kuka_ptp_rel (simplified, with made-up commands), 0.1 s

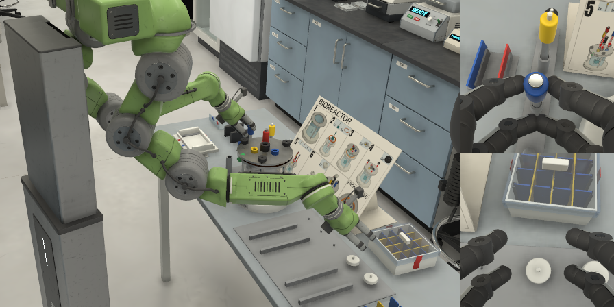R joints 37 -28 64 56 43 -66 70, 531 -427 105, 66 -6 -75, -10 -100 0, 50, tips 19 -33 147, 18 33 147, -18 33 146, -18 -33 147. L joints -8 -29 61 71 17 -74 117, 582 146 157, 64 -2 -77, -4 -100 0, 14, tips 18 13 146, 18 -16 146, -18 -5 142, -18 5 142. Torso joints 785. Base. Camera -481 -1223 1033, 51 71 -49, 82 -57 3

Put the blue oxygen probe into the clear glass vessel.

L: PTP_REL {A1 -0.10, A2 -0.37, A3 2.10, A4 0.68, A5 1.09, A6 -3.03, A7 1.01}
L: GRIP(0.2)
L: SET_index({index_x 0.0, index_y -0.5, index_z 1.0})
